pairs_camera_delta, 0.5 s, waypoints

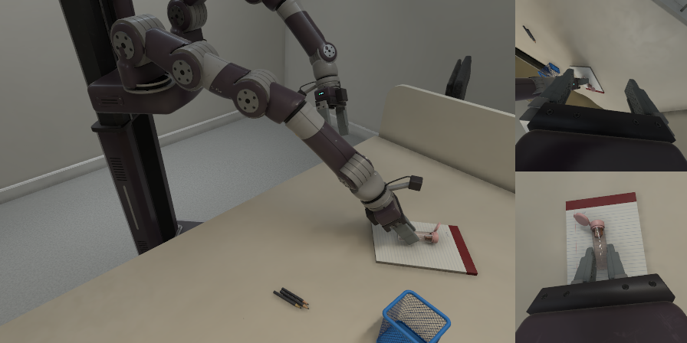R 362 148 785, 68 67 31, -13 53 -84, 23. L 226 -116 950, 16 99 -2, 65 -9 76, 94. Camera 604, -3 -83 -56

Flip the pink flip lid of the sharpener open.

R: position x=+0 y=+0 z=+0 grip=+17 | L: position x=+0 y=+0 z=+0
